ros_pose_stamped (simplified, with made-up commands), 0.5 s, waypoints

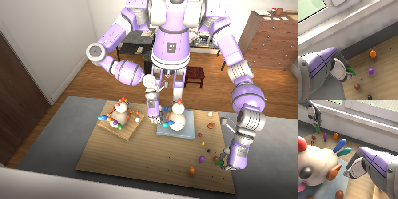R 420 -18 61, 1 33 -94, 100 -2 0, 0, tips 15 36 125, 16 58 125, 6 44 74, -10 41 66. L 616 255 88, -13 -16 -98, -99 -2 14, 7, tips 15 -31 124, 15 -61 126, 7 -44 65, -10 -41 57. Base. Camera 911 -11 728, -69 -10 -72, -14 99 0
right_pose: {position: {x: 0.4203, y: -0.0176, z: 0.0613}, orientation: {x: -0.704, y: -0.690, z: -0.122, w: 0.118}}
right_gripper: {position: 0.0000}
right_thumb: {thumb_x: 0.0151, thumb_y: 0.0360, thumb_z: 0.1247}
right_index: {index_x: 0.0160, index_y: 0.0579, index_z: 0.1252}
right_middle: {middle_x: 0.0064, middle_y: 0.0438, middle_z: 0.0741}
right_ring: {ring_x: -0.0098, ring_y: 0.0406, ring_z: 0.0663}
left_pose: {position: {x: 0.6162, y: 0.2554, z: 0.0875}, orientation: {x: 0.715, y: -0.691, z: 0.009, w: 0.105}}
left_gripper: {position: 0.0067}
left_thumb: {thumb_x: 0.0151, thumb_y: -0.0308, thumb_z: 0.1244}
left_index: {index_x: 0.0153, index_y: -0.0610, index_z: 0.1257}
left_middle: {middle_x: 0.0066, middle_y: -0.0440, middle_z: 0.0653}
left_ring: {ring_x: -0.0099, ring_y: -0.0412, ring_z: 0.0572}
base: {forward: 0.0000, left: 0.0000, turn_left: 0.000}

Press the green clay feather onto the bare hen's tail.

right_pose: {position: {x: 0.4202, y: -0.0175, z: 0.0613}, orientation: {x: -0.704, y: -0.690, z: -0.122, w: 0.118}}
right_thumb: {thumb_x: 0.0149, thumb_y: 0.0360, thumb_z: 0.1248}
right_index: {index_x: 0.0158, index_y: 0.0579, index_z: 0.1254}
right_middle: {middle_x: 0.0057, middle_y: 0.0437, middle_z: 0.0738}
right_ring: {ring_x: -0.0098, ring_y: 0.0406, ring_z: 0.0660}
left_pose: {position: {x: 0.5629, y: 0.2115, z: 0.1010}, orientation: {x: 0.689, y: -0.666, z: 0.024, w: 0.285}}
left_gripper: {position: 0.0000}
left_thumb: {thumb_x: 0.0181, thumb_y: -0.0518, thumb_z: 0.1174}
left_index: {index_x: 0.0184, index_y: -0.0411, index_z: 0.1184}
left_middle: {middle_x: 0.0066, middle_y: -0.0450, middle_z: 0.0631}
left_ring: {ring_x: -0.0099, ring_y: -0.0435, ring_z: 0.0556}
base: {forward: 0.0001, left: 0.0001, turn_left: 0.000}
